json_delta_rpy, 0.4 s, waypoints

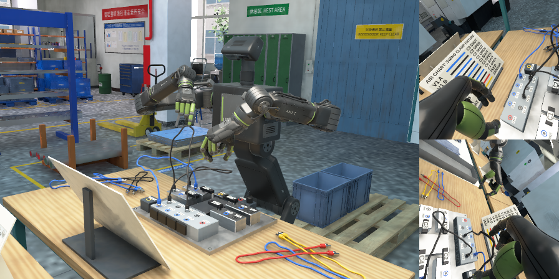R 397 31 340, 17 9 -98, 57 80 17, 49, tips 15 3 124, 15 90 125, 7 44 75, -10 40 66, -21 39 59. L 527 319 292, -15 -18 -97, -76 65 0, 33, tips 15 -23 124, 24 -71 125, 6 -71 125, -10 -40 66, -21 -39 60. Base. Camera 1358 1113 612, -69 -69 -23, -71 70 3

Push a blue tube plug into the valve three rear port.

{"right": {"position": {"x": 1.6, "y": -6.6, "z": 17.0}, "rotation": {"roll": -0.2, "pitch": 0.0, "yaw": 0.2}, "grip": 0.50, "thumb": {"thumb_x": 0.5, "thumb_y": 0.1, "thumb_z": 0.1}, "index": {"index_x": -0.6, "index_y": 0.2, "index_z": -0.5}, "middle": {"middle_x": -0.5, "middle_y": -0.2, "middle_z": 0.4}, "ring": {"ring_x": -0.1, "ring_y": 0.2, "ring_z": 0.7}, "little": {"little_x": 0.6, "little_y": 0.2, "little_z": -0.2}}, "left": {"position": {"x": 0.0, "y": 0.4, "z": -0.1}, "thumb": {"thumb_x": 0.1, "thumb_y": 0.2, "thumb_z": 0.0}, "ring": {"ring_x": 0.0, "ring_y": -0.1, "ring_z": -0.5}, "little": {"little_x": 0.3, "little_y": 0.1, "little_z": 0.1}}}
